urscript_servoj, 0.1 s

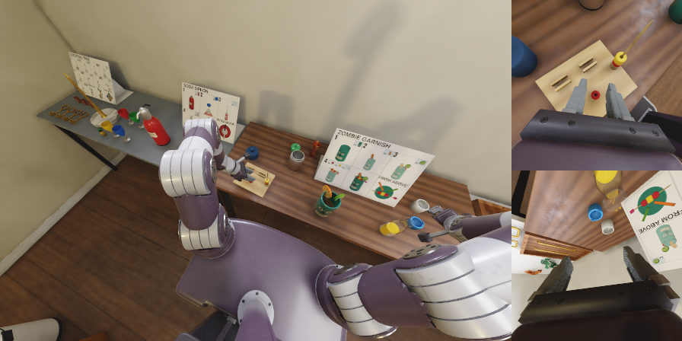R joints 46 22 24 110 -13 -17 8, 416 -527 253, 51 -42 -75, 63 77 -1, 93. L joints 28 27 70 70 -98 -38 -159, 425 227 73, 36 -50 -79, -81 -59 0, 37. Torso joints 854. Base. Camera 7 27 856, 49 21 -84, 38 -92 0
servoj([0.7941, 0.3814, 0.4106, 1.9146, -0.2351, -0.2970, 0.1396]) # right
rq_move(2) # right
servoj([0.4834, 0.4653, 1.2223, 1.2267, -1.7173, -0.6621, -2.7667]) # left
rq_move(155) # left
set_torso([0.854])
set_base([0.000, 0.000, 0.0000])

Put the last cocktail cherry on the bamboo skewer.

servoj([0.7947, 0.3797, 0.4113, 1.9163, -0.2342, -0.2981, 0.1383]) # right
servoj([0.4862, 0.4621, 1.2225, 1.2293, -1.7187, -0.6566, -2.7664]) # left
set_base([0.000, 0.000, 0.0005])
